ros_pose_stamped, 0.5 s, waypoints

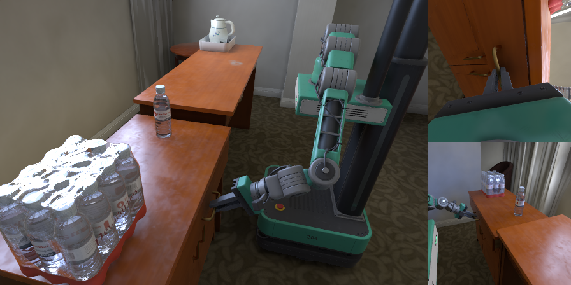R 398 562 612, 82 0 -57, 57 0 82, 10. Camera 266 1169 1228, 19 -83 -52, -97 -24 3
pose: {position: {x: 0.3983, y: 0.5620, z: 0.6121}, orientation: {x: 0.625, y: 0.626, z: 0.330, w: 0.329}}
gripper: {position: 0.0097}

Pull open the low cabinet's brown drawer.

pose: {position: {x: 0.2758, y: 0.5620, z: 0.6087}, orientation: {x: 0.648, y: 0.649, z: 0.281, w: 0.282}}
gripper: {position: 0.0003}
